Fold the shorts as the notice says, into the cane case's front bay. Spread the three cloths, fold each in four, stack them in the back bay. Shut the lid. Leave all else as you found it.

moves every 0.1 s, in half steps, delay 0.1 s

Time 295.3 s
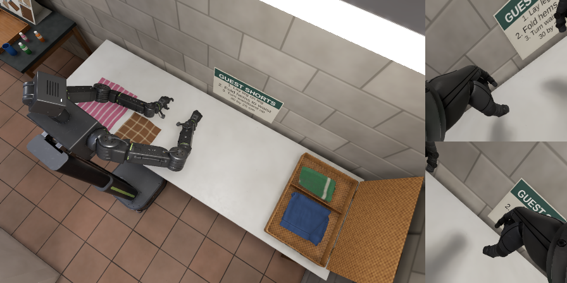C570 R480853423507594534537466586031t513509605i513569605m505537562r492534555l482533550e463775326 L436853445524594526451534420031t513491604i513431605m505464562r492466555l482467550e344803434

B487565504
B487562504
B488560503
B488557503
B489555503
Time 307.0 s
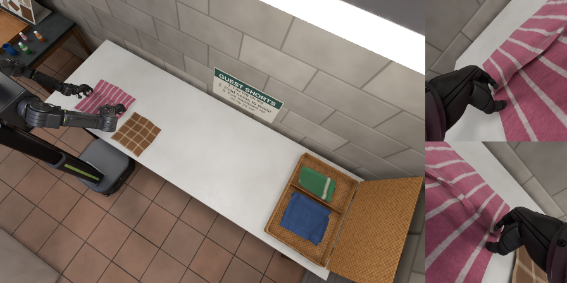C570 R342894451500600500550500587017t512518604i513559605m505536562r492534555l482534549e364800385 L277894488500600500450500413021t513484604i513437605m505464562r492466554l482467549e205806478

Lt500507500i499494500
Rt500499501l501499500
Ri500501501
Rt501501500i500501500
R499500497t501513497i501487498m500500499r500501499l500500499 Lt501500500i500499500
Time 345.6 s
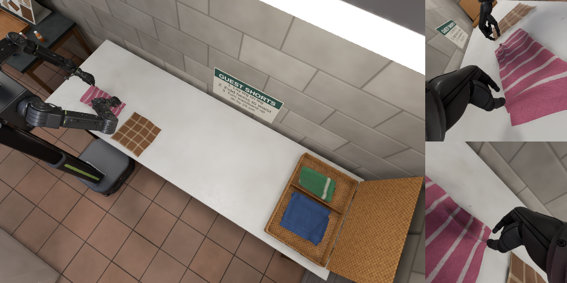C570 R337882458502600503552497586007t513525604i513552605m505537563r492534556l483533550e363802383 L284882500504600500406503534006t513474604i513448605m505464562r491466556l482467550e221779500

R500542500t499495502i499506502m500500501r500500501l500500501 L501542498502514505500t500495499i500503499m500500499r501500499l500500499
R499536497t499492502m500500502r500500501 L499536497t499509503i498491503m500500501r500500501l500500501
R499528497i499505501m500500501 L497528496
R499516497498500499500 L498516499i499493502
L499508497
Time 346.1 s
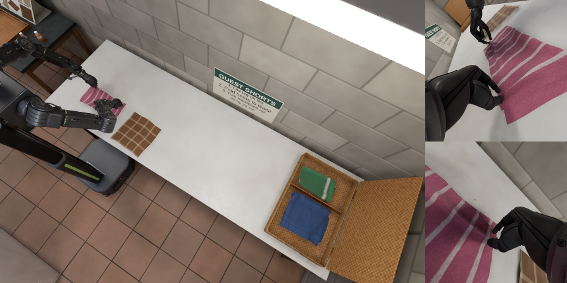C570 R337890459500600501553499585006t512526604i513552605m505537563r492534556l482533550e359804386 L284891500500600500410500544003t513472604i513449605m505464562r492466555l482467550e228785497

Lt500501500
hold
hold
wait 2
R498506499 L498506499
R498514499 L498512499
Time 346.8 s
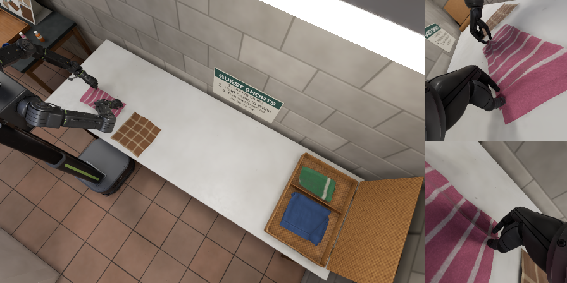C570 R337891459500600500553500585007t512525604i513553605m505537563r492534556l482533550e359805386 L284892500500600500410500544007t513475604i513447605m505464562r491466555l482467550e228786496

R498516499 L499516497
R501514498t500498500i500503500 L500512500t500502500i500498500
L498508499
R502502501t500497500i500504500 L496502500t500503500i500496500
R503502504t500496501i499505501 L493502501t499505500i499494500
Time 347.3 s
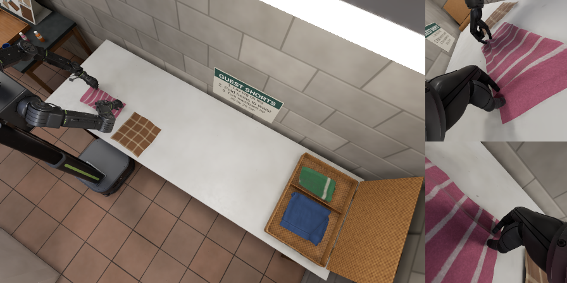C570 R337894459500600500553500585008t512525604i513553605m505537563r492534556l482533550e357806387 L284894500500600500410500544008t513475604i513446605m505464562r491466555l482467550e229788495

Rt500494501i499506501 L493502501t499506500i499494500
R504502504t500493501i499508501 L493502501t499508501i499492501
R503502504 L493502501t500508501i499492501
R503502504t501492500i500510500 L493502501t500510501i499490501
R503502504t500494500i500508500 L493502501
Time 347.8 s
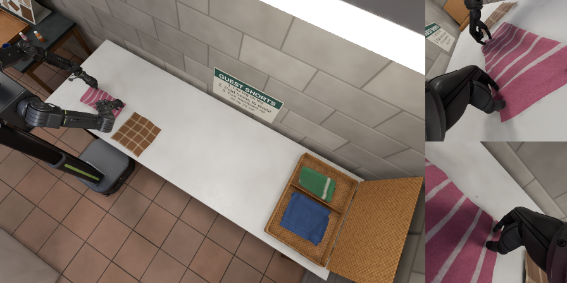C570 R337894460500600500553500585014t513520605i513558605m505537563r492534556l482533550e357806387 L283894501500600500410500544016t512480604i513441605m505464562r491466555l482467550e228788495

R503502504t500491500i500510500 L493502501t500511500i500489500
R503502504t500492500i500509500 L492504503t500508500i500492500
R503502504t500490500i500510500 L492504503t500510499i500489499
R503502504 L493502501
Lt500508499
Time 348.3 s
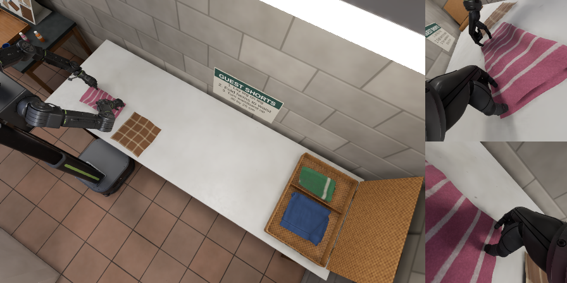C570 R338894461501600500553500585026t513513604i513566605m505537563r492534556l482533550e357806388 L282894502500600500410500544028t512489604i512432605m505464562r491466555l482467550e228788495

R502500501t500499500i499503500 L498500499t501498500i501500500
R500492500t500509500i500494500m500500499r500500499l500500499 L498492499t501484500i501515500m500500499r500500499l501500499
R501480498t501513499i501491499m500500498r500500498 L499480497t500497501i500504501m500500501r501500500l501500500
R501464498t501508500i501493500r500500499l500500499e521482499 L499464497t500497500i500504500m500500501r501500500
R499450497t500498500i500502500m500499500e527476495 L498450495500498500500t500505500i500495500r500500501
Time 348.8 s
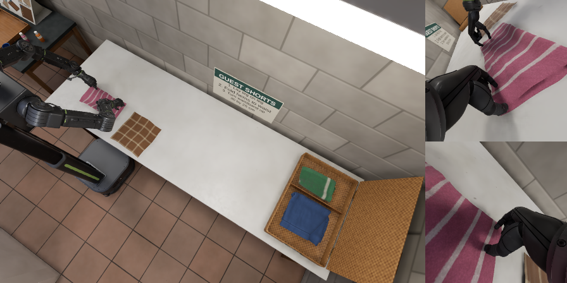C570 R338893461500600500553500585021t513516604i513563605m505537562r492534555l482533550e357805388 L281893502500600500410500544024t513486604i513435605m505464562r492466555l482467549e227787496

R499438497505492498500t499488501i499511501m500500501r500500501l500500501e533470492 L496438489498486495500t500505500i500495500
R497432496508484497500t499495500i499504500 L495432478497474492500t500504500i500497500
R499430497509476496500t500493500i500506500r500500501 L495428464496464489500t500505500i500495500
R497434496509472496500t500493500i500506500 L494430459496462489500
R499452497506478496500 L495450469497472492500
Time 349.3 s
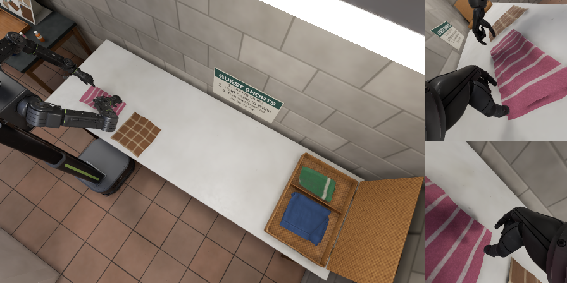C570 R338880461502600503546496588028t512511604i513567605m505537562r492534555l482533550e364799385 L281881499503600500406503533034t513493604i513429605m505464563r492466556l482467550e217777501

Ri500504500 L497474483
hold
hold
hold
R504498496502498501500 L506498492499492497500
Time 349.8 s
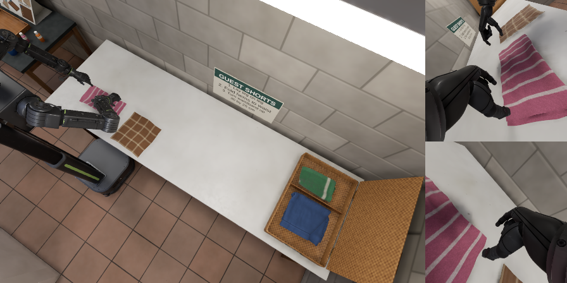C570 R338874461503600506538493592038t512505605i513574605m505537562r492534555l482533550e368796383 L281875495507600499402507521038t513495604i513426605m505464563r492466556l482467550e210774501

R510496494505496503500 L515496483498484495500i500501500
R517494493507492504500 L526494475497474492500
R521492493508490506500i500498500 L534492468498468490500t500499500
R524492492508490506500t500501500i500499500 L538492468498464490500
R524492492508490506500t501500500 L538492468499462488500
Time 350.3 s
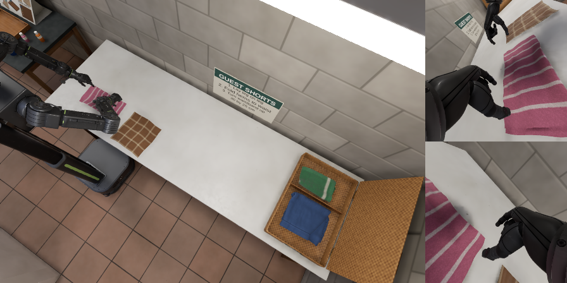C570 R341874461501600510534491594038t512504605i513574605m505537562r492534555l482533550e369794380 L285874492511599499401511508038t513495604i513426605m505464563r492466556l482467550e207778499

R525492490509490504500t500501500 L538490468499462488500
R525492490509490504500t500501500 L538490465499460488500i500501500
R525492490509490504500 L538490465499460488500
R524492492508490506500t500501500i500499500 L538492465499460488500t500499500i500502500
R526492493508490506500t500504500i500495500l501500499 L538492468499462488500i500501500
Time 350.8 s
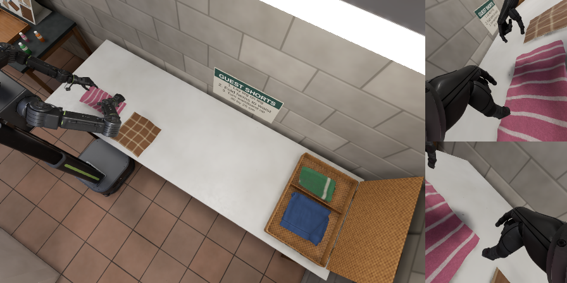C570 R346872459496599516528486595037t513505605i513573605m505537562r492534555l482533550e372791374 L293872485518598502404518479037t513495604i513427605m505464563r492466556l482467550e202791491

R526492493508490506500t500501500i500499500l501500500 L538492468499462488500i500502500
R524492492509490504500 L538492468499462488500i500500501
R524492492509490504500 L538492465499460488500t500499500
R524492492509490504500 L538492463499460488500
R524490492508490506500t500499500i500499500 L538490463499462488500i500501499
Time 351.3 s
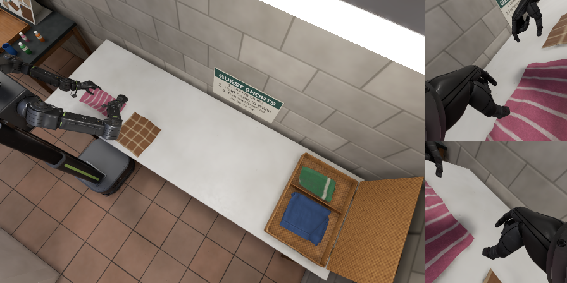C570 R352870458491597521521481596035t513507605i513572605m505537562r492534555l482533550e374789369 L302871478525597507416525452035t513494604i513428606m505464563r492466556l482467550e204803481

R524492492508490506500t500501500 L538490465499462488500t500495500i500502499m500500499r500500499
R524492492508490506500 L538490468499462488500t500499500i500499499
R524492492509490504500 L538492468499460488500i500499500
R524492492509490504500t500499500 L539492466499460488500i500500501
R523490494509490504500t500501500 L538492463499462488500i500501500e554536442
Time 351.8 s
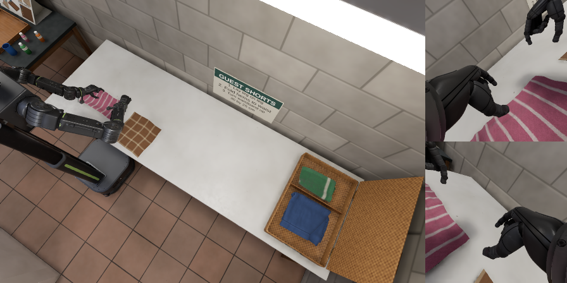C570 R357869457484595526514476596034t513508605i513571605m505537562r492534555l482533550e374788365 L311869471530595513435530430033t513491604i513428605m505463562r492466555l482467550e212814468

R524492492508490506500t500499500i500499500 L538492465499462488500
R523492494508490506500t500501500 L539492466499462488500i500501500e557530430
R523492494509490504500t500501500 L539492466499462488500t500499500e556530414
R521492493509490504500t500504500i500495500l500500499 L539492466498462490500e557526403
R522492491509490504500t500501500i499500500l499500500 L535492466498462490500e557520403
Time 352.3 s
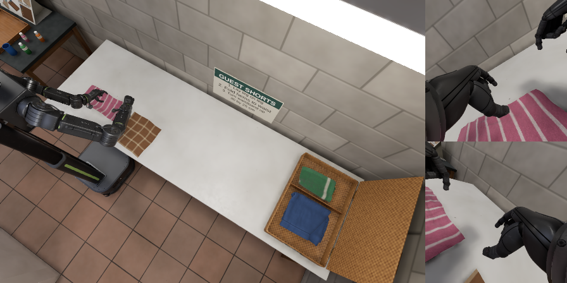C570 R362867456478593531508470595033t513508605i513570605m505537562r492534555l482533550e373789361 L320867464533592521461534414033t513492604i513430605m505464562r492466555l482467550e223822453

R519492494507492504500i500501500l499500500 L529492472498468490500e550512418
R513494496505494503500l500500501 L521494479499476493500e538504436
Rl501500500 L510496489500486496500
hold
hold
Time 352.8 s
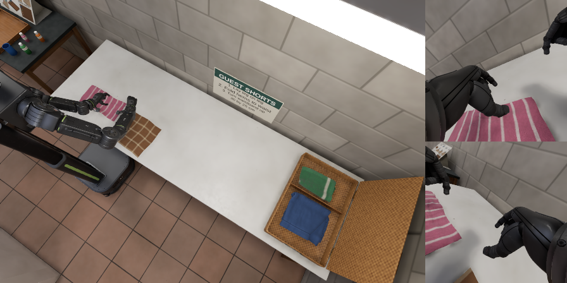C570 R366866454474590534503466594032t513509605i513570605m505537562r492534555l482533550e372791359 L326866459533591527483534408032t513491604i513430606m505464562r492466555l482467550e233824437

hold
hold
hold
R498496499
R496496500
hold
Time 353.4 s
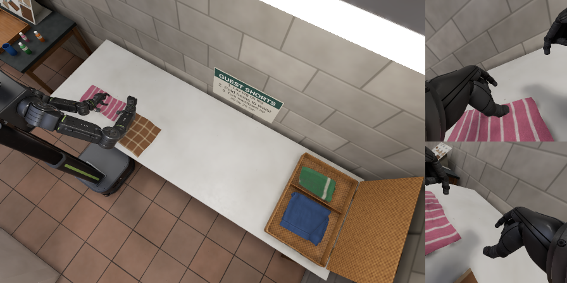C570 R366866454474590534503466594032t513509605i513570605m505537562r492534555l482533550e372791359 L326866459533590528483534408032t513491604i513430606m505464562r492466555l482467550e233824437

hold
hold
hold
B500499502
B499496508
B497491516
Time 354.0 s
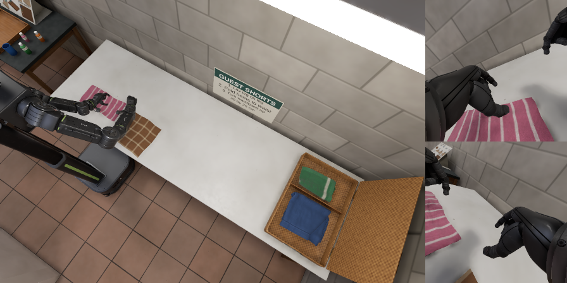C570 R366866454474590534503466594032t513509605i513570605m505537562r492534555l482533550e372791359 L326866459533590528483534408032t513491604i513430606m505464562r492466555l482467550e233824436

B495485525
B493480534
B492475543
B492471550
B491467557
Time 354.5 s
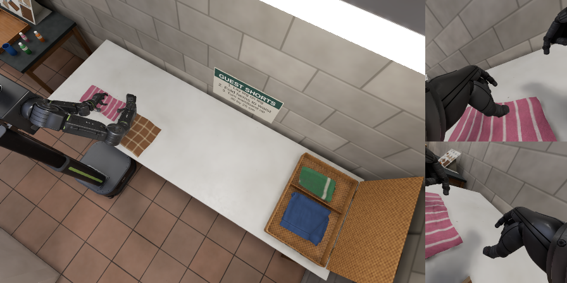C570 R364866459471590531494466594032t513509605i513570605m505537562r492534555l482533550e379791364 L324866459530590531493534406032t513491604i513430606m505464562r492466555l482467550e234824427

B490464564
B489460570
B489457574
L504498493 B488454578
B487453581
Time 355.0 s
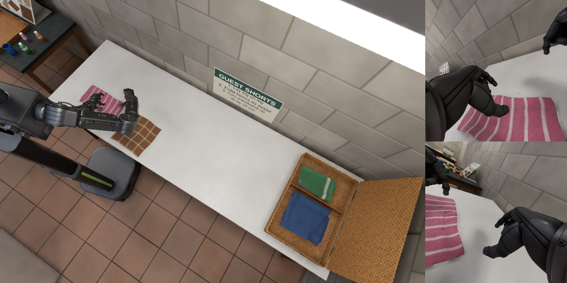C570 R357866468464591523472466590032t513509605i513570605m505537562r492534555l482533550e395791379 L318866459522590537515534407032t513491604i513430606m505464562r492466555l482467550e238824406

B487452584
B487451584
B487450585
B488451584
B488452583
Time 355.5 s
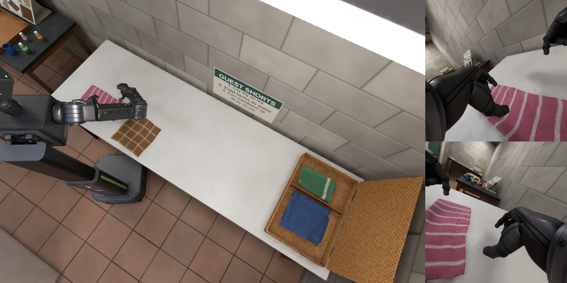C570 R346865476459591512446466577032t513509605i513570605m505537562r492534555l482533550e409791404 L312866455510590542543534416032t513491604i513430606m505464562r492466555l482467550e252824382

R500500500 B488454580
B488456577
B489458572
R497496496500500500500 B489461567
R502500501 B490465561
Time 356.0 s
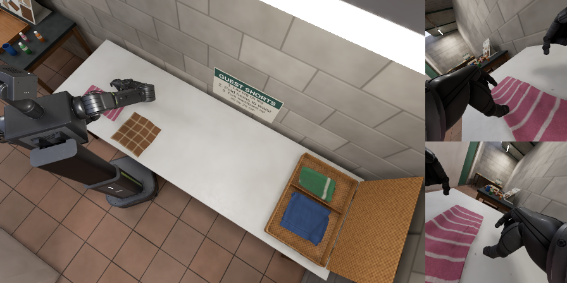C570 R334866481457590499426466558032t513509605i513570605m505537562r492534555l482533550e415791430 L308866452497590543565534432032t513491604i513430606m505464562r492466555l482467550e270824364

B491469554
B493473547
B494478539
B495483531
B496488522
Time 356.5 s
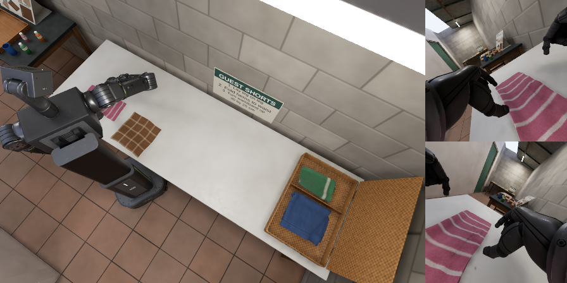C570 R326866483458590491417466543032t513509605i513570605m505537562r492534555l482533550e415791447 L306866449489590541576534445032t513491604i513430606m505464562r492466555l482467550e285824355

B497492513
hold
hold
hold
hold
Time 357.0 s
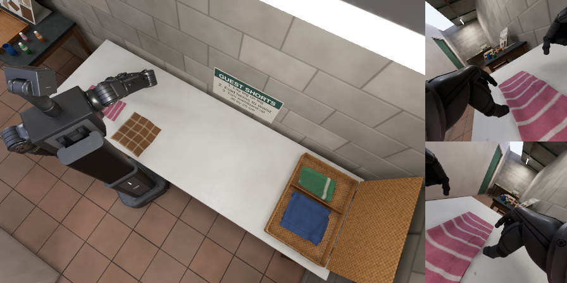C570 R324866483458590489415466540032t513509605i513570605m505537562r492534555l482533550e414791451 L305866448487590541579534449032t513491604i513430606m505464562r492466555l482467550e289824354

hold
hold
R490506497499500497500 L492506503497500496500e506500501
R477516497497500492500 L483516507495500493500e504500502
R462530496494500486500 L472530515493500487500
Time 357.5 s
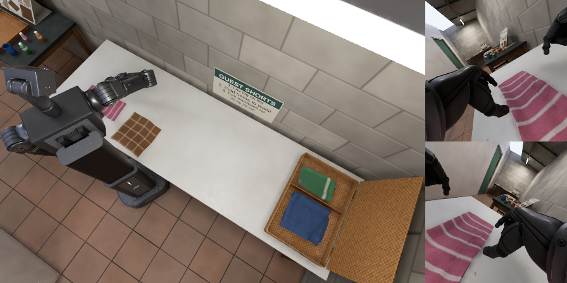C570 R324866483459590489415466540032t513509605i513570605m505537562r492534555l482533550e414791451 L305866448488591541579534449032t513491604i513430606m505464562r492466555l482467550e289824354

R456538498493500483500 L468538520492500485500
R456544498491500482500 L468544520491500482500
R461548498492500480500 L471546517489498481500
R468548497492500480500 L477548515489500481500
R472550497492500480500 L480550513488500483500
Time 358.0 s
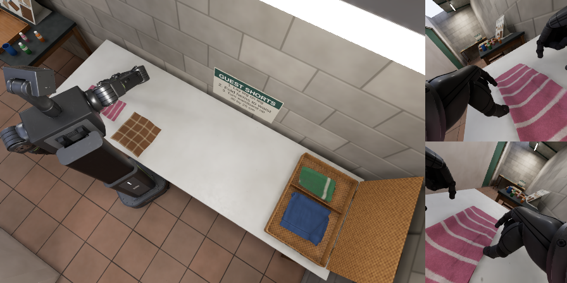C570 R316875483469594483411478541032t513509605i513570605m505537562r492534555l482533550e401791458 L299875452498594534582521447032t513491604i513430606m505464562r492466555l482467550e288824357

R477552497492500480500 L483552512488500483500e485490535
R479554498492498480500 L487554512489500481500e478486540
R485556499495498479500 L491556509489500481500e476484544
R489556499494500481500 L493556505490500484500e481484542
R494546499 L497548501e488486537
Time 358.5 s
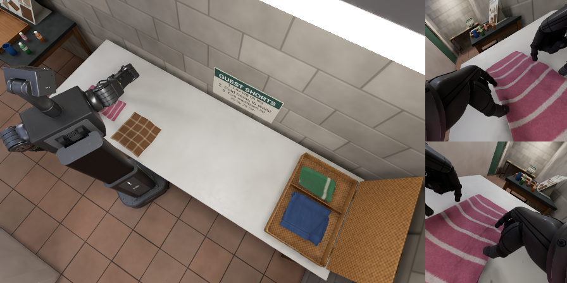C570 R311887483483596476409494541032t513509605i513570605m505537562r492534555l482533550e384793460 L296887456510596526584506446032t513491604i513430606m505464562r492466555l482467550e285821364

R497534496 L498534499496500494500e495488529
R500518496 L499518497e498492517
hold
hold
hold
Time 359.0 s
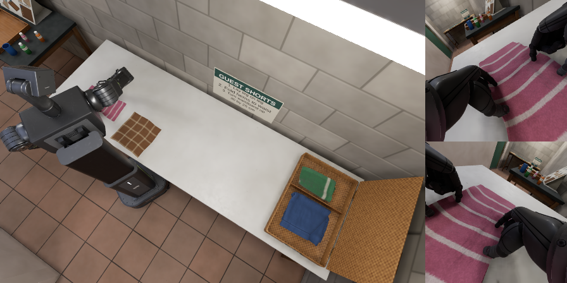C570 R311894483488596475409500542031t513509605i513570605m505537562r492534555l482533550e377797457 L296894456515596523584500446032t513491604i513430606m505464562r492466555l482467550e284819369

Rt500499500
hold
L499502497
R500502496t500502500i500497500 Lt499497501i500502500e496498507
Rt500505500i500495500 Lt499495500i500504500
Li500504500
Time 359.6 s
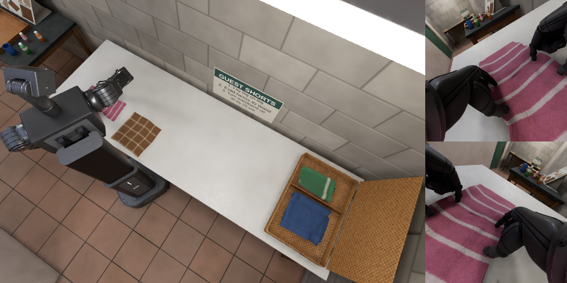C570 R311894483488596475409500542031t513509604i513569605m505537562r492534555l482533550e376797457 L296894456516596523584499446032t513491604i513430606m505464562r492466555l482467550e284819369

Ri500495500 L498502499i500505500
Rt500505500i500495500 Lt499496500i500505500
Lt499496500i500505500
Ri500495500 Lt499496500i500506500
Rt499505500i500495500 Lt499495500i500506500
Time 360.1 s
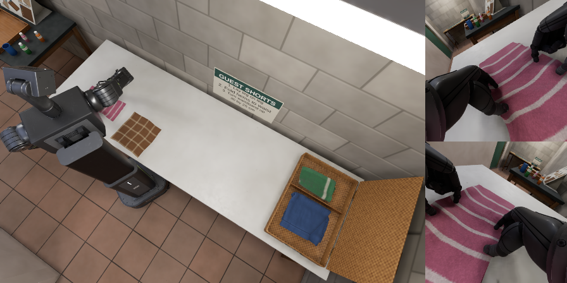C570 R311894483488596475409500542025t514512605i513563605m505537562r492534555l482533550e376797457 L296894456516596523584499446025t513488605i513436606m505464562r492466555l482467550e283819370

Ri500495500 Li500507500
Rt499505500i500495500 Lt499495500i500507500
Rt499505500i500495500 Lt500495500i500507500
Rt499505500i500495500 Lt500495500i500508500
Rt499506500i500494500 Lt500495500i501508500
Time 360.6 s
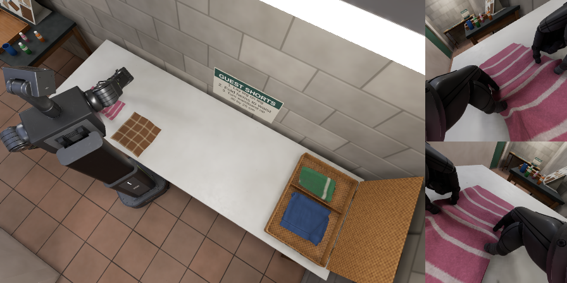C570 R311894483488596475409500542019t514515605i513558606m505537562r492534555l482533550e377797457 L296894456515596523584500446017t513483605i513444606m505464562r492466555l482467550e283819370

Rt499506500i500494500 Lt500494500i501509499
Rt499506500i500494500 Lt500494500i501509499
Rt498507500i500493500 Lt500494500i501508499
Rt498507500i500493500 Lt499493500i501507499
Rt499507499i501493499 Lt499492499i501508498
